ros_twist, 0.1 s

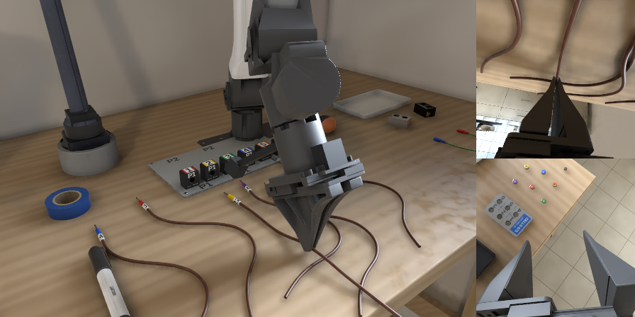R 324 -358 121, 52 41 -75, 76 -61 20, 75. L 404 170 17, 53 -1 -85, -5 100 -4, 3. Camera 706 -105 343, -76 45 -46, 52 85 -2

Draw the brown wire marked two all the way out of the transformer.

right_twist: {linear: {x: 0.000, y: 0.000, z: 0.000}, angular: {x: 0.00, y: 0.00, z: 0.00}}
right_gripper: {position: 0.075}
left_twist: {linear: {x: 0.004, y: -0.001, z: -0.002}, angular: {x: 0.00, y: 0.00, z: 0.00}}
left_gripper: {position: 0.000}
